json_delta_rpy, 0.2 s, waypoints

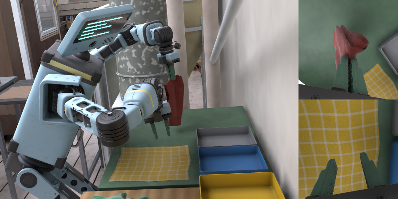R 428 -249 118, 15 7 -99, 99 -1 15, 40. L 527 87 261, 13 -4 -99, 50 -86 9, 3. Base. Camera 321 -1675 720, 5 95 -30, 99 -8 -9

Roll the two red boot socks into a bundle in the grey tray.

{"right": {"position": {"x": 0.1, "y": 0.3, "z": -0.1}}, "left": {"position": {"x": 6.2, "y": -26.2, "z": 13.5}, "rotation": {"roll": -1.7, "pitch": -2.7, "yaw": 10.5}, "grip": 0.00}}
